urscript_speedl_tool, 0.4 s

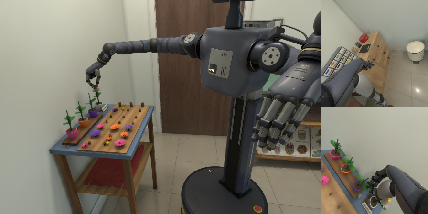R -403 372 1133, -4 100 -1, -98 -4 -20, 4, tips 15 37 124, 24 58 125, 6 56 125, -10 43 56, -22 42 51. L 224 228 357, 0 100 0, 85 0 53, 96, tips 15 12 123, 21 -106 124, 4 -106 125, -13 -107 122, -28 -104 102. Base. Camera 588, -2 43 90, 100 5 0

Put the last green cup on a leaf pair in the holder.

speedl(in_tool([0.023, 0.066, 0.018, -0.09, -0.01, -0.11]), a=5) # right
rq_move(255) # right
set_thumb([0.000, 0.000, 0.000]) # right
set_index([0.000, 0.000, 0.000]) # right
set_middle([0.000, 0.000, 0.000]) # right
set_ring([0.000, 0.000, 0.000]) # right
set_little([0.000, 0.000, 0.000]) # right
speedl(in_tool([0.000, 0.000, 0.000, 0.00, 0.00, 0.00]), a=5) # left
rq_move(0) # left
set_thumb([0.000, 0.000, 0.000]) # left
set_index([0.000, 0.000, 0.000]) # left
set_middle([0.000, 0.000, 0.000]) # left
set_ring([0.000, 0.000, 0.000]) # left
set_little([0.000, 0.000, 0.000]) # left
set_base([0.000, 0.000, 0.000])
